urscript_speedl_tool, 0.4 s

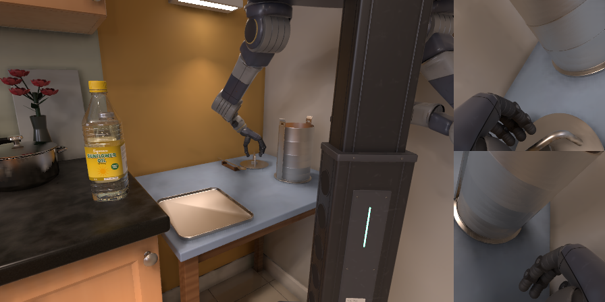R 433 295 932, 4 99 -16, -22 17 96, 25, tips 15 26 124, 23 67 125, 6 67 125, -10 40 66, -21 39 59. L 136 345 1225, 6 100 -1, -100 6 4, 45, tips 15 -17 124, 21 -77 126, 4 -77 125, -12 -78 122, -28 -81 109. Base. Camera 403, 0 26 97, 100 0 0

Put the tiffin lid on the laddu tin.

speedl(in_tool([0.000, 0.000, 0.000, 0.00, 0.00, 0.00]), a=5) # right
rq_move(188) # right
set_thumb([0.000, 0.000, 0.000]) # right
set_index([0.000, 0.000, 0.000]) # right
set_middle([0.000, 0.000, 0.000]) # right
set_ring([0.000, 0.000, 0.000]) # right
set_little([0.000, 0.000, 0.000]) # right
speedl(in_tool([0.001, 0.004, 0.073, 0.00, 0.00, 0.00]), a=5) # left
rq_move(167) # left
set_thumb([0.000, -0.010, 0.000]) # left
set_index([0.000, 0.020, 0.000]) # left
set_middle([0.000, 0.015, 0.000]) # left
set_ring([0.000, 0.018, 0.000]) # left
set_little([0.000, 0.015, 0.000]) # left
set_base([0.000, 0.000, 0.000])
